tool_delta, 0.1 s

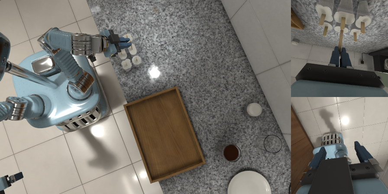R -608 1070 -263, 0 100 0, -93 0 -38, 94. L -74 933 326, 66 70 27, -38 0 92, 10. Camera 2004, 0 99 11, 100 0 0

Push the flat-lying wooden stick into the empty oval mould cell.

R500500500 L504499503500500500490
